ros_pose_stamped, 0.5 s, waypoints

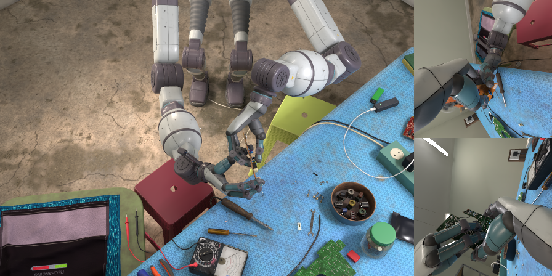R 989 134 151, -22 81 54, 98 21 8, 99, tips 22 -4 153, 29 119 155, 6 111 154. L 969 132 164, 70 33 -64, -23 94 24, 9, tips 22 -41 152, 29 -70 154, 6 -71 154. Camera 1746 44 1397, -56 -3 -83, -6 100 0
right_pose: {position: {x: 0.9888, y: 0.1344, z: 0.1514}, orientation: {x: -0.275, y: -0.393, z: -0.566, w: 0.670}}
right_gripper: {position: 0.0987}
right_thumb: {thumb_x: 0.0220, thumb_y: -0.0041, thumb_z: 0.1533}
right_index: {index_x: 0.0293, index_y: 0.1193, index_z: 0.1548}
right_middle: {middle_x: 0.0056, middle_y: 0.1106, middle_z: 0.1545}
left_pose: {position: {x: 0.9686, y: 0.1316, z: 0.1635}, orientation: {x: -0.057, y: 0.903, z: 0.156, w: 0.397}}
left_gripper: {position: 0.0092}
left_thumb: {thumb_x: 0.0216, thumb_y: -0.0409, thumb_z: 0.1521}
left_index: {index_x: 0.0292, index_y: -0.0701, index_z: 0.1545}
left_middle: {middle_x: 0.0055, middle_y: -0.0711, middle_z: 0.1538}

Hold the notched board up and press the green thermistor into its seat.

right_pose: {position: {x: 0.9891, y: 0.1329, z: 0.1513}, orientation: {x: -0.275, y: -0.393, z: -0.566, w: 0.670}}
right_gripper: {position: 0.0837}
right_thumb: {thumb_x: 0.0240, thumb_y: 0.0269, thumb_z: 0.1553}
right_index: {index_x: 0.0283, index_y: 0.0936, index_z: 0.1560}
right_middle: {middle_x: 0.0063, middle_y: 0.1059, middle_z: 0.1547}
left_pose: {position: {x: 0.9685, y: 0.1325, z: 0.1637}, orientation: {x: -0.057, y: 0.903, z: 0.157, w: 0.397}}
left_gripper: {position: 0.0000}
left_thumb: {thumb_x: 0.0216, thumb_y: -0.0509, thumb_z: 0.1491}
left_index: {index_x: 0.0299, index_y: -0.0606, index_z: 0.1512}
left_middle: {middle_x: 0.0058, middle_y: -0.0678, middle_z: 0.1527}
